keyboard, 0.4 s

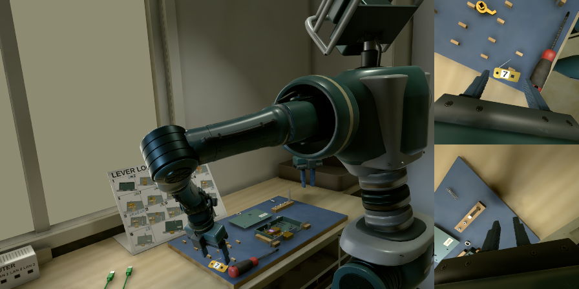R 350 439 1276, 1 100 0, 99 -1 17, 26. L -39 490 843, 20 94 29, 80 1 -60, 69. Base. Camera 550, -1 19 98, 100 7 0

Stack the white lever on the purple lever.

L> d5 f19 w5
